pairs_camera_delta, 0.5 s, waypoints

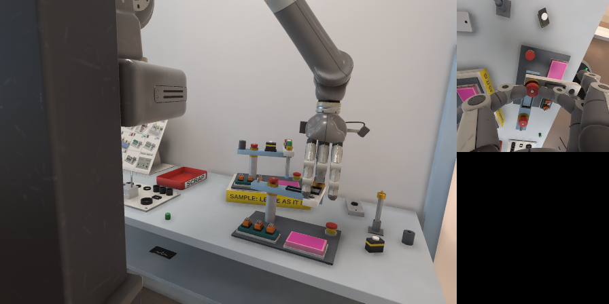R 243 74 757, -5 98 19, -31 17 -94, 19, tips 0 -23 158, 30 95 176, 0 19 159, -30 95 176. Base. Camera 385, 4 -98 -21

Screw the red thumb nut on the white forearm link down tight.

position x=-1 y=+1 z=+2 rotation rx=-1.8 ry=+35.4 rz=+7.7 grip=-14 thumb thumb_x=+0 thumb_y=+1 thumb_z=+0 index index_x=+0 index_y=+1 index_z=+0 middle middle_x=+0 middle_y=-1 middle_z=+0 ring ring_x=+0 ring_y=+1 ring_z=-1 | base forward=+0 left=+0 turn_left=+0.0
